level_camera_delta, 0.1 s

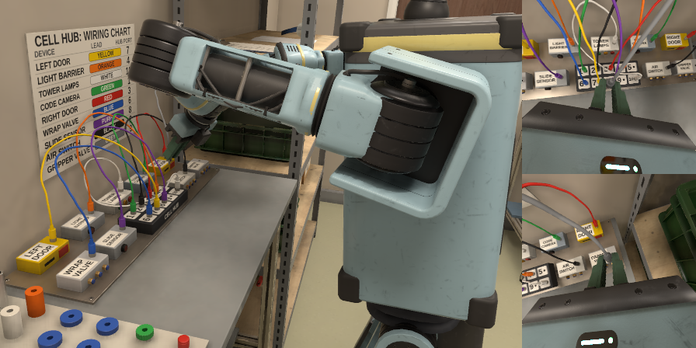R -129 362 1377, -55 80 24, 33 -6 94, 12. L -188 362 1035, -53 80 28, 51 4 86, 12. Base. Camera 546, 2 36 93, 100 -6 0

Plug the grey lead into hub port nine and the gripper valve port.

R479520513496506508488 L492520552507495504488 B500500500
